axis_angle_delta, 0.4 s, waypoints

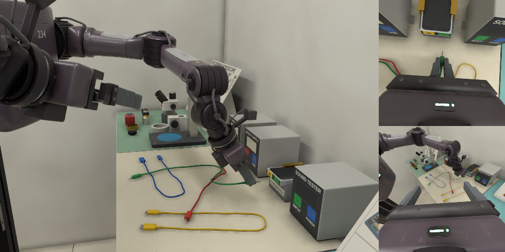R 396 -258 337, 20 92 -34, 97 -24 -7, 110. L 642 53 64, 50 18 -85, 35 -94 0, 9. Base. Camera 590 -699 433, -13 95 -30, 99 13 0

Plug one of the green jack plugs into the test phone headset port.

right position: 0.0 0.0 0.0; rotation: -0.35 -0.92 0.16 0.1
left position: 0.7 0.2 -0.1; rotation: 0.38 0.39 -0.84 0.3; gripper: 0.0
base: 0.0 0.0 0.0
